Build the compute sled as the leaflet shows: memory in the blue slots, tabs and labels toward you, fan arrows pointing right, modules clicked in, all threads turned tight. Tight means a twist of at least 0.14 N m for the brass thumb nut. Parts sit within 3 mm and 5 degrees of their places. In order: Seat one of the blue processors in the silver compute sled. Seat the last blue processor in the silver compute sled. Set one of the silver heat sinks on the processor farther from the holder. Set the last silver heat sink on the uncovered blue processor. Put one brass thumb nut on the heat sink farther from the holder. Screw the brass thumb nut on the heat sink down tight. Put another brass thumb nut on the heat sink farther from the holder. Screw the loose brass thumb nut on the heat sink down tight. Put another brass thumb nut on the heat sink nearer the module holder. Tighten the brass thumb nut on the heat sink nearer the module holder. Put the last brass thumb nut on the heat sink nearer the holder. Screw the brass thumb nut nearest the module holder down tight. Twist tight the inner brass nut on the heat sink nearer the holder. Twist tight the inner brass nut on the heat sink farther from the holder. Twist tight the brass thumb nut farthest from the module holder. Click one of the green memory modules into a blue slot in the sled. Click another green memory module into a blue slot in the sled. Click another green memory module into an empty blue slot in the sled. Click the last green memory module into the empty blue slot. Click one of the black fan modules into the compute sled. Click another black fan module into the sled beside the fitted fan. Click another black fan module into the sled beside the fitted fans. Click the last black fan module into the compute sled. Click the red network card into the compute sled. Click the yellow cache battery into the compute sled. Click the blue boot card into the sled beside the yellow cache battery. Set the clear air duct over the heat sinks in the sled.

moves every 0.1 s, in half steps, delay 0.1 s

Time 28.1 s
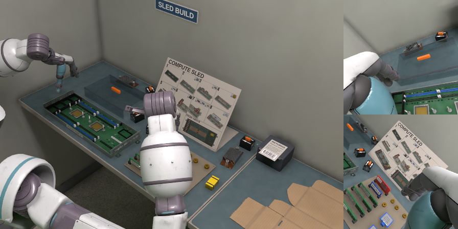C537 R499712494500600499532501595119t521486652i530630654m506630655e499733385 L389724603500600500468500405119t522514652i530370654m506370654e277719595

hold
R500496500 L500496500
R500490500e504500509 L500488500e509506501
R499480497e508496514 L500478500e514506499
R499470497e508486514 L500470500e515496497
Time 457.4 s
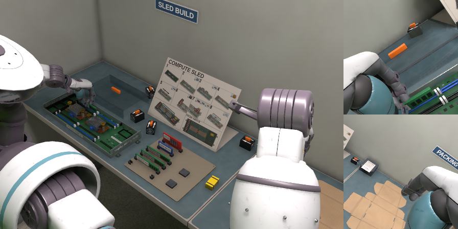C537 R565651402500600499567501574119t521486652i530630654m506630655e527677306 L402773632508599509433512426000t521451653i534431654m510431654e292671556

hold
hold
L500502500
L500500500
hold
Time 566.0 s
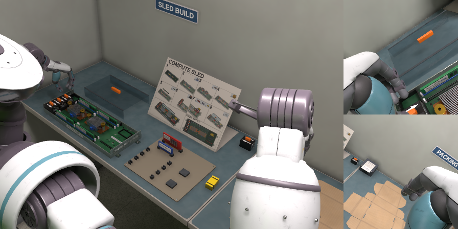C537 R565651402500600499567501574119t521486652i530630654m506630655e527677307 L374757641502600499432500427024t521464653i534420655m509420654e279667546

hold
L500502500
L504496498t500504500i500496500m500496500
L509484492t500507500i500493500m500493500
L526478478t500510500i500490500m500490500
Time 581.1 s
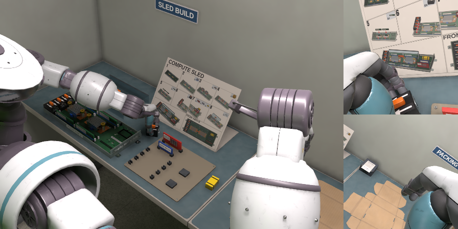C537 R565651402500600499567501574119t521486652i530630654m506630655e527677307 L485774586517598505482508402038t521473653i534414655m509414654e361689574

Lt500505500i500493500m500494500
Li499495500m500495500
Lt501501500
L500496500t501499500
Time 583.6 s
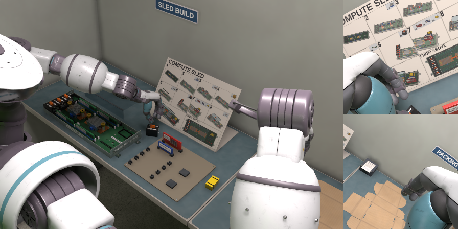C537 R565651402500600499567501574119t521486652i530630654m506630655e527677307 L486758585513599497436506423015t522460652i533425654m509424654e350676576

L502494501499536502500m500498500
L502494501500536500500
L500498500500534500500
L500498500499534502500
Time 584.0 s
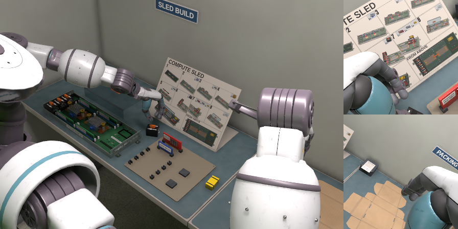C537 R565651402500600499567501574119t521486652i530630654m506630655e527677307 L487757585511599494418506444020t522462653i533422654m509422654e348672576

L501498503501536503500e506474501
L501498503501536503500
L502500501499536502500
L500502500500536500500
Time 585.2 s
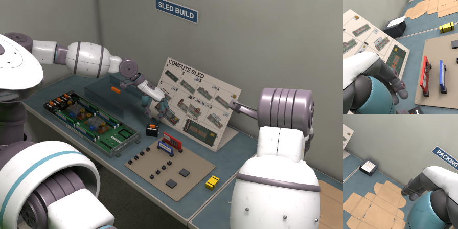C537 R565651402500600499567501574119t521486652i530630654m506630655e527677307 L487756584501600493402503522020t522462653i533422654m509422654e355675576

L503498499502536501500
L502500501502536501500
L501502498502536501500
L500500500502536501500
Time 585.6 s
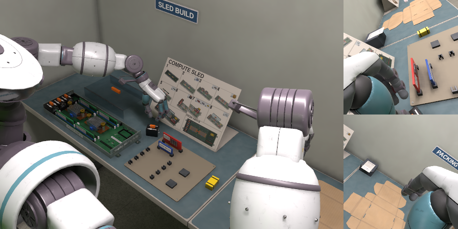C537 R565651402500600499567501574119t521486652i530630654m506630655e527677306 L487756584500600494412503547020t522462653i533422654m509422654e361679576

L500500500502536501500e538504499
L500500500502536501500
L501498498502536501500
L501498498502536501500
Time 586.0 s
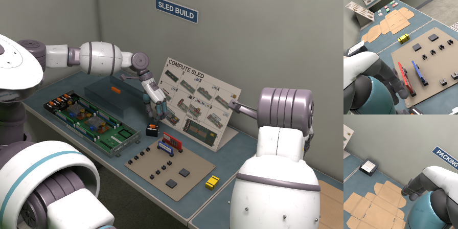C537 R565651402500600499567501574119t521486652i530630654m506630655e527677307 L487756584499600496426502567020t522462653i533422654m509422654e367680575

L503500499503534502500
L500502500503534502500e541496496
L501500498502536501500
L500498500502536501500
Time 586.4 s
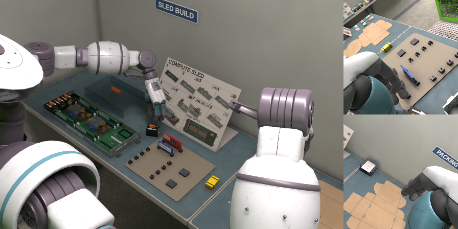C537 R565651402500600499567501574119t521486652i530630654m506630655e527677307 L487756584498600498449500586020t522462653i533422654m509422654e377681574

L501498498503536499500
L501500498503536499500
L501500498502536501500e542494492
L500500500502534501500
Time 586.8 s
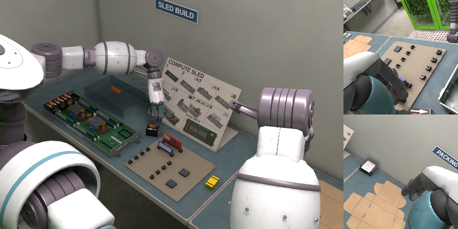C537 R565651402500600499567501574119t521486652i530630654m506630655e527677307 L487755584499600500472500596020t522462653i533422654m509422654e383681573

L500498500503534499500
L501502498503536499500
L501504498503536499500
L500512500502534501500e535498488
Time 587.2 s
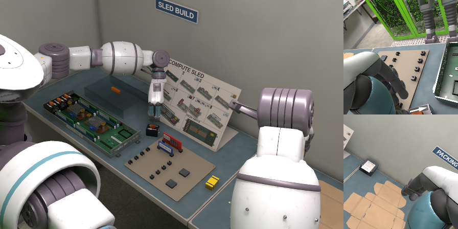C537 R565651402500600499567501574119t521486652i530630654m506630655e527677307 L487755584500600502498498600020t522462653i533422654m509422654e391681571

L500522500500530500500e532502489
L500530500500520500500e524508491
L500534500502510501500
L500518500
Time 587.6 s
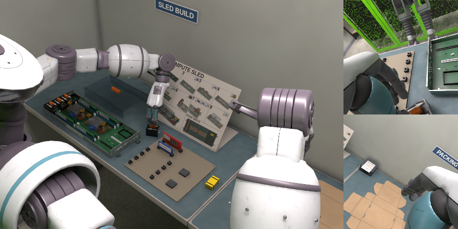C537 R565651402499600499567501574119t521486652i530630654m506630655e527677307 L487761584501600502520498598020t522462653i533422654m509422654e398682569

hold
L500500500
hold
L498502499
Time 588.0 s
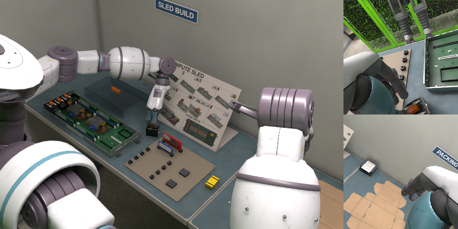C537 R565651402500600499567501574119t521486652i530630654m506630655e527677307 L487762584501600502521497598020t522462653i533422654m509422654e398683569

L495508501
L490516506
L487522506498500499500
L491522504
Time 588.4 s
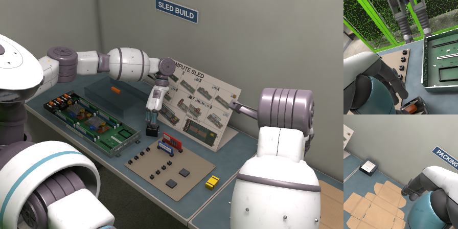C537 R565651402500600499567501574119t521486652i530630654m506630655e527677307 L486765584501600502521498598020t522462653i533422654m509422654e397684569

L495520501
L500516500
L500510500
L500506500
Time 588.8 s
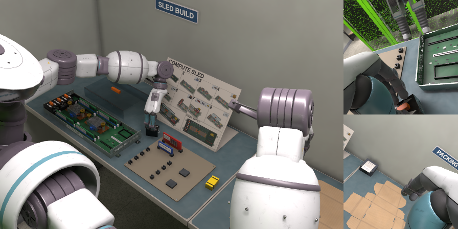C537 R565651402500600499567501574119t521486652i530630654m506630655e527677307 L485769585501600502521498598020t522462653i533422654m509422654e397686568

L500504500
hold
Lm500499501
hold
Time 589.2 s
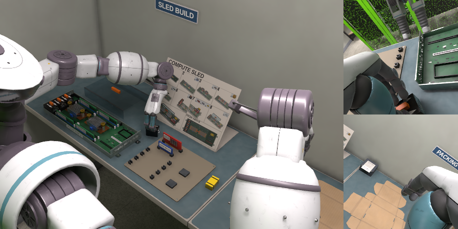C537 R565651402500600499567501574119t521486652i530630654m506630655e527677307 L485769585501600502521498598020t522462653i534422654m509422654e397687568

Lt500498500m500500501
L499502502t500495500i500504500m500504500
L499500502
Lt500496500i500504500m500504500
Lt500501500i500499500m500504501
Lm500504501
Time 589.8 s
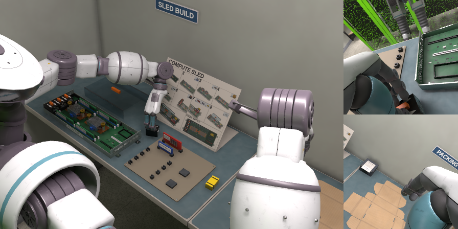C537 R565651402500600499567501574119t521486652i530630654m506630655e527677307 L485769585501600502521498598014t522459654i534423655m509426654e396687568

Lm500505500
Lm500506500
Lt500499500i500501500m500501500
Lt500493498i500503499m500502498
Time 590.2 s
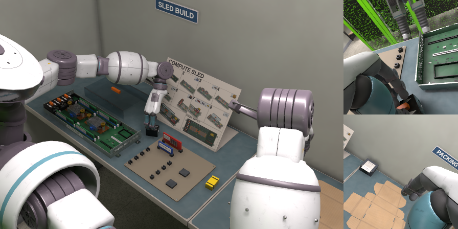C537 R565651402500600499567501574119t521486652i530630654m506630655e527677307 L485769585501600502521498598013t521460653i534422655m509431655e396687568

Lt501488497i499506498m499504497
Lt501486496i499507498m499506497
hold
Lm500506497
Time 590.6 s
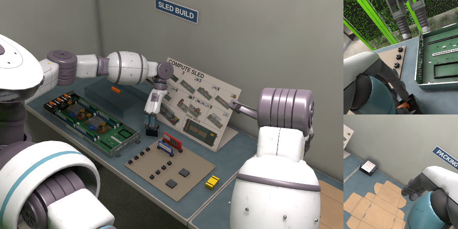C537 R565651402500600499567501574119t521486652i530630654m506630655e527677307 L484769585501600502521498598010t521457653i534423654m509431654e396687568

hold
hold
L502494501
L500486500
L500474500
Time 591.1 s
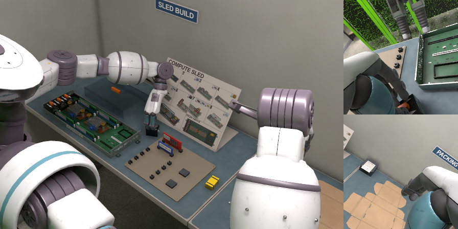C537 R565651402500600499567501574119t521486652i530630654m506630655e527677307 L485769585501600502521498598009t521457653i534423655m509431654e397686568

L500468500e494478506
L500470500e497478505
L500480500
hold
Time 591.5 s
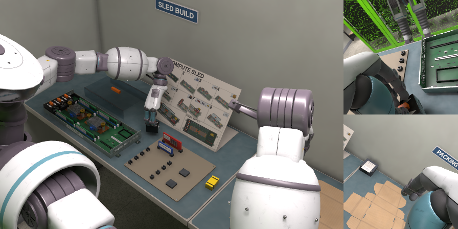C537 R565651402500600499567501574119t521486652i530630654m506630655e527677307 L485762585501600502521498598009t521457653i534423655m509431654e395682570

L500498500
hold
hold
hold
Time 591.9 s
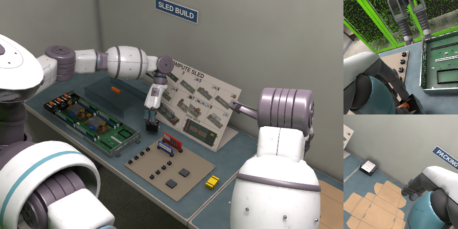C537 R565651402500600499567501574119t521486652i530630654m506630655e527677307 L485762585501600502521498598009t521457653i534423655m509431654e395682570

hold
L495490501500496500500
L485480505500490500500
L471480511500482500500
L454488515500474500500
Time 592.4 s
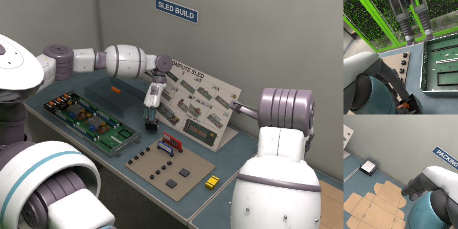C537 R565651402499600499567501574119t521486652i530630654m506630655e527677307 L483759585501600502518498598009t521457653i534423655m509431654e393681571

L445494519500468500500
L441494522498464499500e412492516
L441494522498464499500
L441494522500464500500
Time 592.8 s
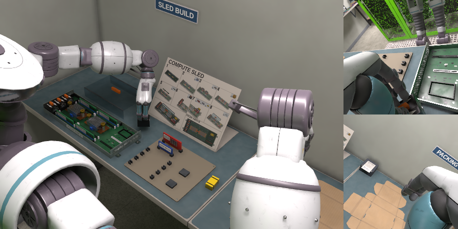C537 R565651402500600499567501574119t521486652i530630654m506630655e527677307 L472758589500600502495498600009t521457653i534423655m509431654e376680574

L441496519500464500500
L440494521498464499500
L441494522498464499500e415490499
L441496522500464500500e417486496
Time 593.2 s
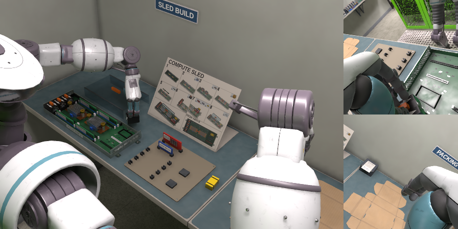C537 R565651402499600499567501574119t521486652i530630654m506630655e527677307 L460756594500600503468497595009t521457653i534423655m509431654e357680576

L441494522500464500500e416490493
L441492522498464499500t502488497i499508498m499505498e416492489
L441496522498464499500e420492486
L443492523501466498500e421488484
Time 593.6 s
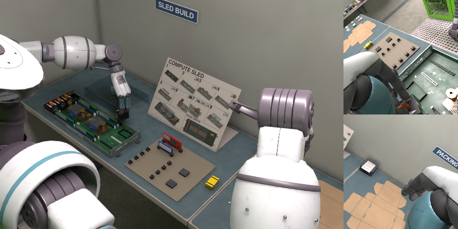C537 R565651402499600499567501574119t521486652i530630654m506630655e527677307 L447756598498600502443497582009t521457653i534423655m509431654e339677574

L441496522500466500500e425490482
L445494524500464500500e428492481
L447492527501464498500e433490480
L447498527500464500500e439490478
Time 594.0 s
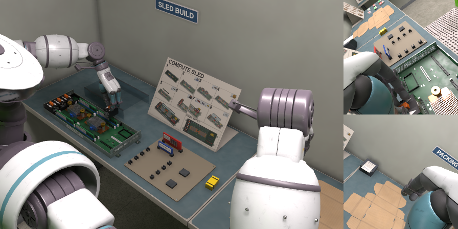C537 R565651402500600499567501574119t521486652i530630654m506630655e527677307 L434754603498600502423497564009t521457653i534423655m509431654e323675570

L450492531500464500500
L448496530498464499500
L450496531500464500500
L452494535500464500500
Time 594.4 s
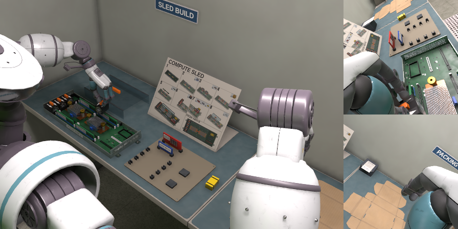C537 R565651402499600499567501574119t521486652i530630654m506630655e527677306 L423753610498600501409498541009t521457653i534423655m509431654e310673566

L457494535500464500500
L456494537501466498500
L459492539501466498500
L458494540502464501500
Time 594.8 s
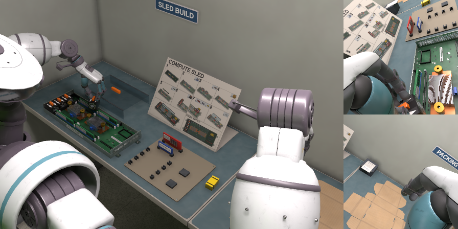C537 R565651402500600499567501574119t521486652i530630654m506630655e527677306 L413752617498600500401498515009t521457653i534423655m509431654e301672561

L460494541502464501500
L460494541500464500500
L461494540500464500500
L458494540502464501500e479488488
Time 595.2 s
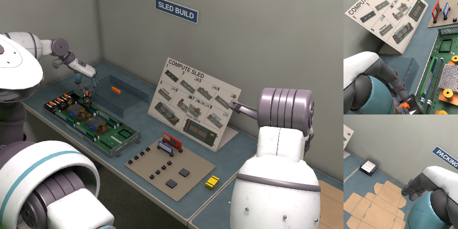C537 R565651402500600499567501574119t521486652i530630654m506630655e527677307 L403751627498600499401497484009t521457653i534423655m509431654e293670557

L460494541503464499500
L460494541501464498500
L460494541500464500500i498509497
L460494541502464501500
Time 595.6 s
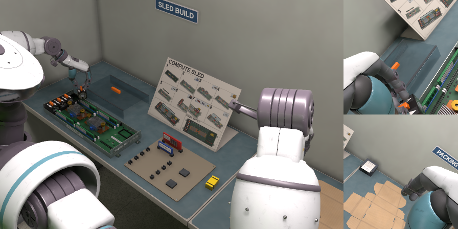C537 R565651402500600499567501574119t521486652i530630654m506630655e527677307 L394750636498600498409498458009t521457653i534423655m509431654e289669554

L460496541502464501500
L460498541502466501500
L465506537502468501500t501489497i500504499m500507498
L468516532502472501500
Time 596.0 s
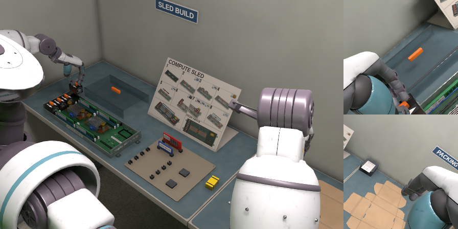C537 R565651402500600499567501574119t521486652i530630654m506630655e527677307 L385749646498600498424498435005t522455653i533427654m509431654e287668553

L478528522500480500500
L489530512500490500500
L498520503502496501500
hold
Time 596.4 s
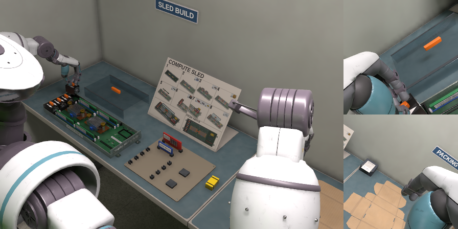C537 R565651402500600499567501574119t521486652i530630654m506630655e527677307 L381754650499600498433497426005t523455653i534427654m509432655e288669553

hold
hold
hold
Lt499489496
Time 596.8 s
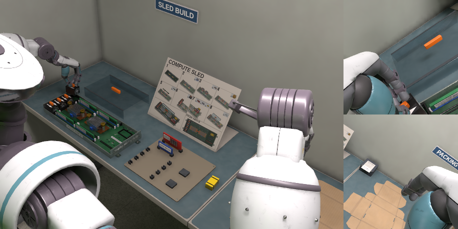C537 R565651402500600499567501574119t521486652i530630654m506630655e527677307 L381755650498600498433498426005t523455653i534427654m509432655e288669553

L498500499501508498500
L498498499500520496500
L496498500502526492500
L496498500503528490500
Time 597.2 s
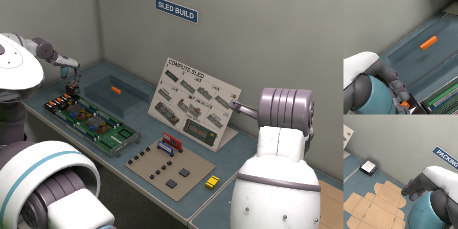C537 R565651402500600499567501574119t521486652i530630654m506630655e527677307 L381755649500600499426500433005t523455653i534427654m509432655e288669553

L496500500502522492500
L499498502500512496500
hold
hold
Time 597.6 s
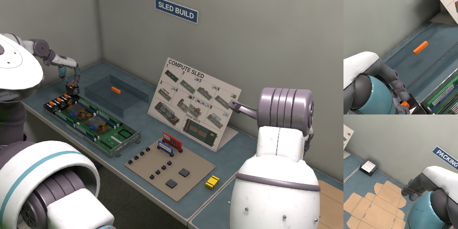C537 R565651402500600499567501574119t521486652i530630654m506630655e527677307 L381755650505600500418504443005t523455653i534427654m509432655e287670553

hold
L500502500500498500500
L500504500
L501508498
L501510498t498489497
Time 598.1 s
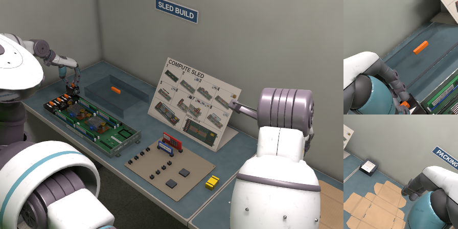C537 R565651402500600499567501574119t521486652i530630654m506630655e527677307 L381755650505600500418504442005t523455653i534427654m509432655e287670553

L500510500
L500510500
L500510500
L500512500
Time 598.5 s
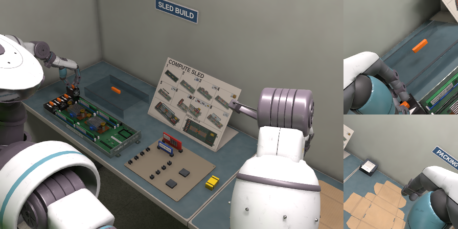C537 R565651402500600499567501574119t521486652i530630654m506630655e527677307 L381757649505600500418504442005t522455653i534427654m509432655e288671553

L500512500
L500512500
L500510500e506494506
L500508500e506494506
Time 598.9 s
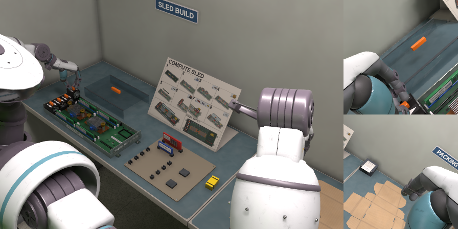C537 R565651402500600499567501574119t521486652i530630654m506630655e527677307 L381761649505600500418504442005t522455653i534427654m509432655e289671554

L500506500
L498508499
L498508499
L500508500
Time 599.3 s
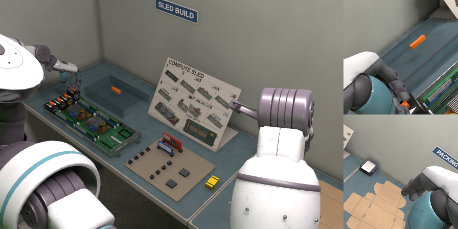C537 R565651402500600499567501574119t521486652i530630654m506630655e527677307 L381762649505600500418504442005t522455653i534427654m509432655e289671554

L500508500
L500506500
L500504500
Lt497489496i499503499m499507496
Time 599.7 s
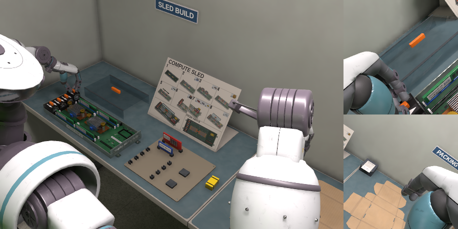C537 R565651402500600499567501574119t521486652i530630654m506630655e527677307 L381764649505600500418504442005t522455653i534427654m509432655e289671554

hold
hold
L500508500
L500512500
L500516500
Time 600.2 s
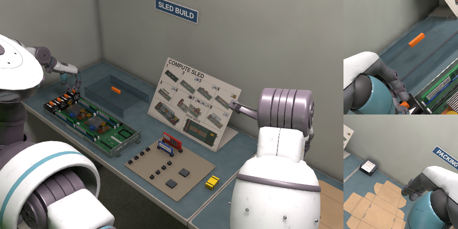C537 R565651402500600499567501574119t521486652i530630654m506630655e527677307 L381764649505600500418504442005t522455653i533427654m509432654e290671554

L501516503
L499516502
L499520502
L501524503
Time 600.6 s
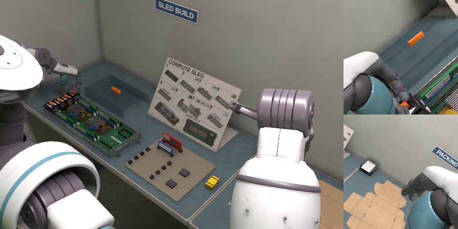C537 R565651401500600499567501574119t521486652i530630654m506630655e527677307 L381766649505600500418504442005t522455653i533427654m509432654e290672554

L501526503
L501526503
L499530502500500500500t501488496i500504499
L499536502
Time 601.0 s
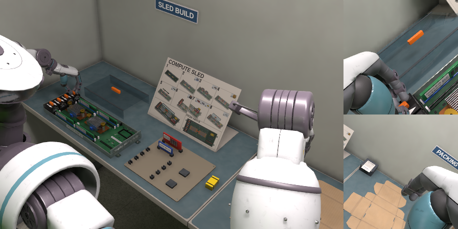C537 R565651401500600499567501574119t521486652i530630654m506630655e527677307 L381767649505600500419504442005t522455652i533427654m509432654e291672555

L501540503
hold
L500540500
hold
hold
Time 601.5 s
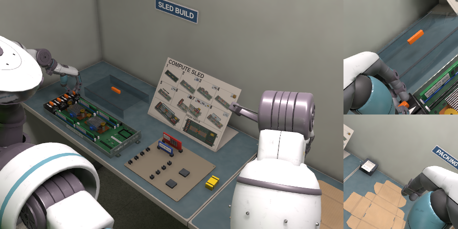C537 R565651401499600499567501574119t521486652i530630654m506630655e527677307 L381767649505600500419504442005t522455652i534427654m509432654e291672555

L500532500
L500526500
L500518500
L500512500
L500506500
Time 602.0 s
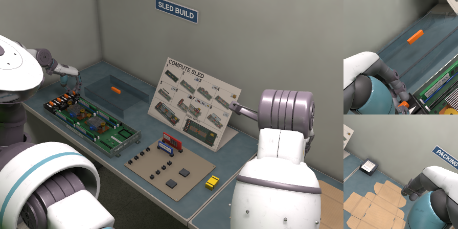C537 R565651401499600499567501574119t521486652i530630654m506630655e527677307 L381767649505600499418503442005t522455652i534427654m509432654e291672555

L500500500
L500498500
hold
hold
